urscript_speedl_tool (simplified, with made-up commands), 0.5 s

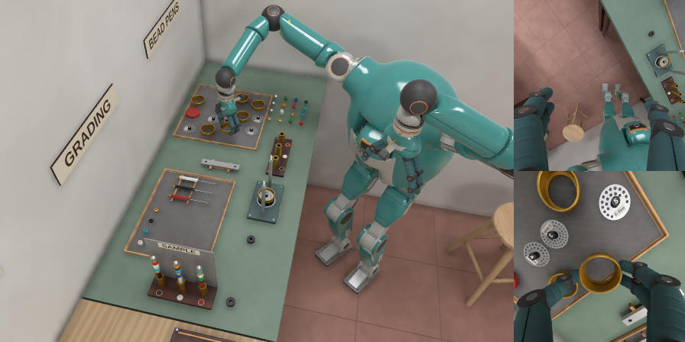R -101 1156 1248, -1 100 0, 64 1 -77, 51, tips 0 -34 145, 12 35 146, -12 34 146. L 335 777 679, 0 100 0, -65 0 76, 126, tips 0 75 145, 12 -74 147, -12 -74 147. Base. Camera 1222, 1 75 66, 100 -2 0

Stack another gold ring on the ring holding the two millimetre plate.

right: speedl(in_tool([-0.051, 0.195, -0.116, 0.00, 0.00, 0.00]), a=5)
right: rq_move(180)
right: set_thumb([0.000, -0.010, 0.003])
right: set_index([0.000, 0.006, 0.002])
right: set_middle([0.000, 0.006, 0.002])
left: speedl(in_tool([0.000, 0.000, 0.000, 0.00, 0.00, 0.00]), a=5)
left: rq_move(0)
left: set_thumb([0.000, 0.000, 0.000])
left: set_index([0.000, 0.000, 0.000])
left: set_middle([0.000, 0.000, 0.000])
set_base([0.000, 0.000, 0.000])
